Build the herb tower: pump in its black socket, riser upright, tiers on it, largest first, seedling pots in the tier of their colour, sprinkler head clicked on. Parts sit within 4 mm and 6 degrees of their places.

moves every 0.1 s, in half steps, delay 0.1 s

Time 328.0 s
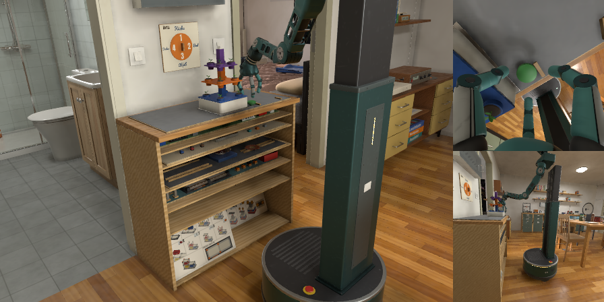C521 R533601718507600505592496460076t500454652i540523653m460523653e569544646

R497534500t500505500i495497500m505497500
R500530500t500505500i495497500m505497500
R500524500t500505500i495497500m505497500
R500516500t500505500i495497500m505497500
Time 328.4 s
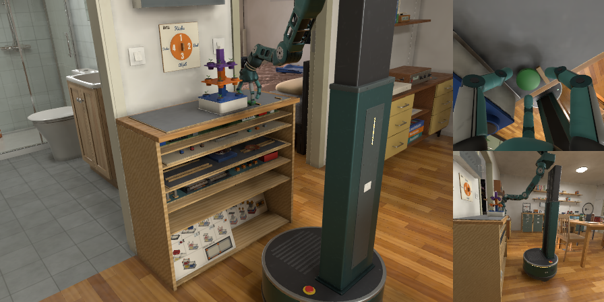C521 R532609718507600505592496460062t500461653i535520653m466519653e569544647

R500508500t500505500i495497500m505497500
R500504500t500505500i495497500m505497500
Rt500505500i495497500m505497500
Rt500505500i495497500m505497500
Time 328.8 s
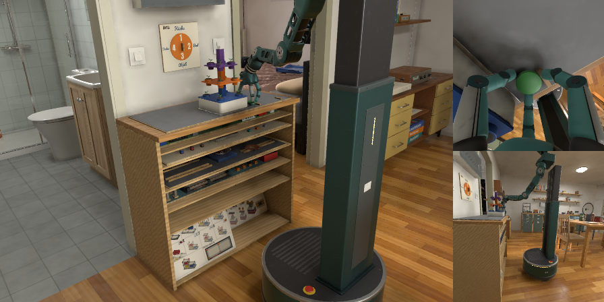C521 R532611718507600505592496460047t500468652i528516653m473516653e569544647

Rt500505500i495497500m505497500
Rt500506498i492495497m508495497
Rt500518492i477487488m523487488
Rt500528485i465480476m535480476
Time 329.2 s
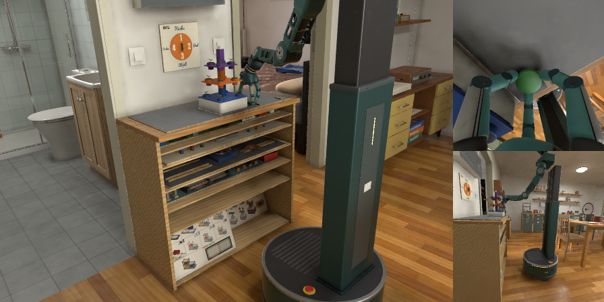C521 R532611718507600505592496460041t500471652i526515653m475514653e569544647

Rt500531484i462478473m538478473
R500496500
R500484500m537479474
R500470500
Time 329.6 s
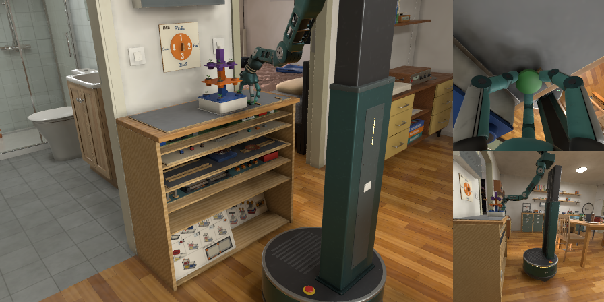C521 R532610718507600505592496460039t500472652i525514652m476514652e569544647

R497454500
R494440500
R486418504497496500500
R476400506496494499500
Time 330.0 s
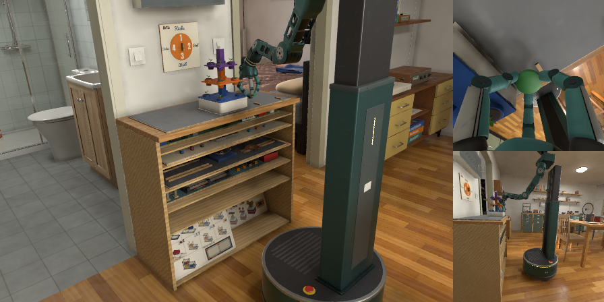C521 R531598718507600505592496461039t500472652i525514652m476514652e569544647

R469382508496494499500
R466376505496494499500
R463372502497492497500
R459372498497492497500
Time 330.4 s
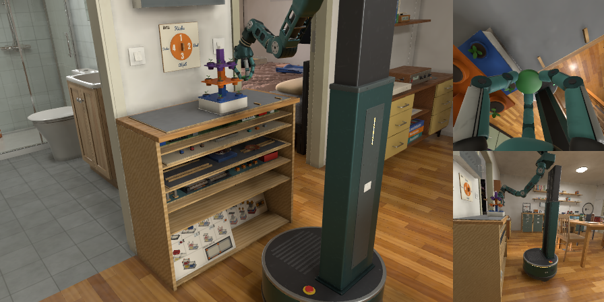C521 R524573719507600503594494466039t500472652i525514652m476514652e563537655

R454376494500488497500
R447378488501486499500
R441382480503484500500
R435386474501482501500
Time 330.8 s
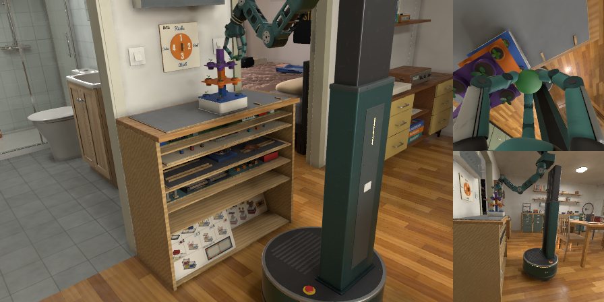C521 R514548717508600505596493475039t500472652i525514652m476514652e553526662

R431394466501482501500
R431406460501482501500
R435436459500482503500
R445470462500484503500
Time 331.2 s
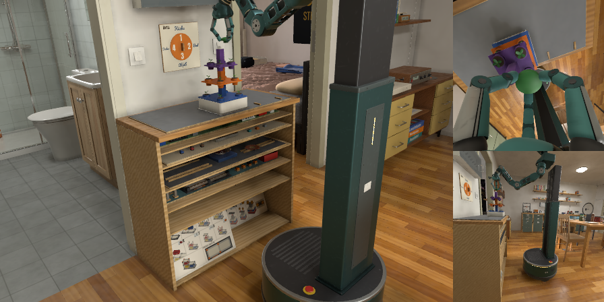C521 R500529709506600507599495487039t500472652i525514652m476514652e543515663

R467508476
R487530491
R500528500499500501500
hold
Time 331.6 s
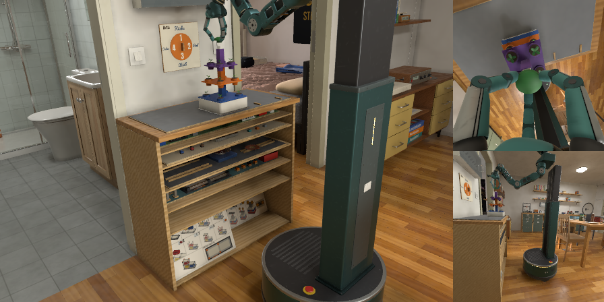C521 R495532706505600507600495491039t500472652i525514652m476514652e541516661

hold
hold
hold
R500502497
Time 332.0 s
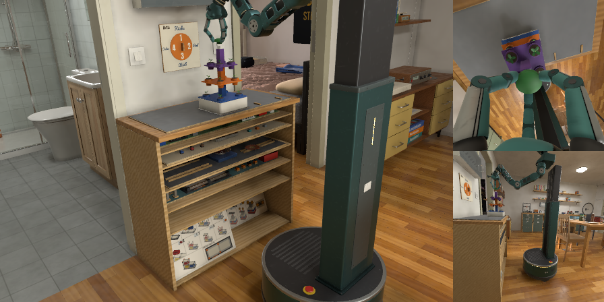C521 R495532706505600507600496491039t500472652i525514652m476514652e541517661

R501508499500500503500
R503512500
R504512498500500503500
R503510500
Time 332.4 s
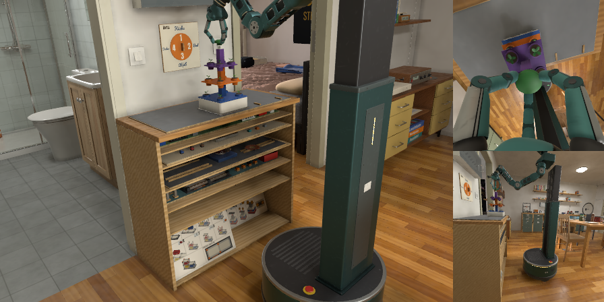C521 R496534706503600507600497491039t500472652i525514652m476514652e542518660

R500512500
R500512500
R500512500
R500512500
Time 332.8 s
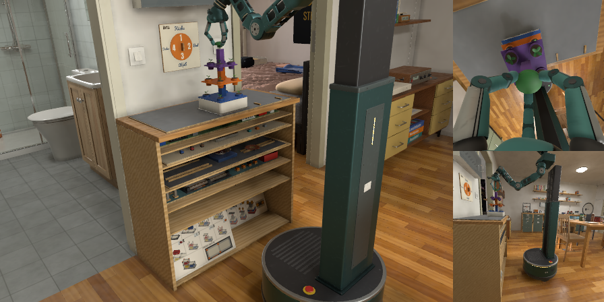C521 R496536706503600507600498491039t500472652i525514652m476514652e543520660

R501512499
R501512499
R501514499
R501516499i462479475m537480475
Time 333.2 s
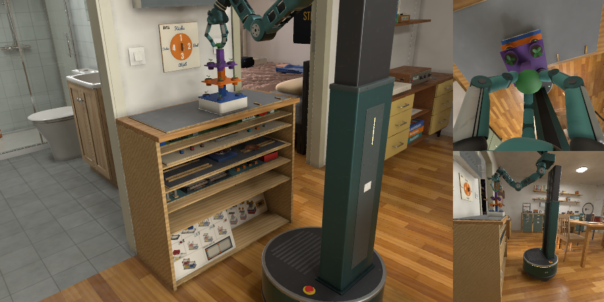C521 R496538705502600508600498491039t500472652i525514652m476514652e544521659

Ri462479475m537480475
R499512501i462479475m537480475
R499506501i462479475m537480475
R499504501i462479475m537480475
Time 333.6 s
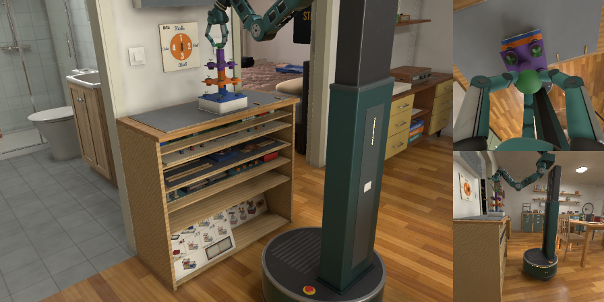C521 R496538705502600508600498491039t500472652i525514652m476514652e544521659

Ri462479475m537480475
R500504500m537480475
Rm537480475
Rm537480475
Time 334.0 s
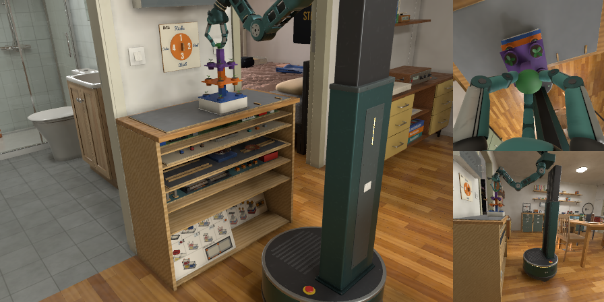C521 R496538705503600507600498491039t500472652i525514652m476514652e544521659

Rt500519492i475486487m524487487
Rt500503499i495497499m505498499
Rt500499500i501500500m499500500
Rt500499500
Rt500499500i501501500m499501500
Rt500498500i501501500m499501500
Rt500492500i506504500m493504500
Rt500490500i508505500m491505500
